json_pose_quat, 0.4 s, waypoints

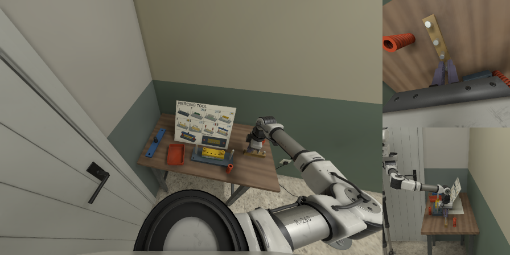R 656 -340 52, 0 0 -100, -95 31 0, 9. Base. Head 0 49. Camera 248 0 711, 66 0 -75, 0 -100 0
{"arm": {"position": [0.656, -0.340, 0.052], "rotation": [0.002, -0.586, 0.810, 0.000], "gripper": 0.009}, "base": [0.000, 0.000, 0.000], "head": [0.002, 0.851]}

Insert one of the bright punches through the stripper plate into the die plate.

{"arm": {"position": [0.657, -0.332, 0.113], "gripper": 0.000}}
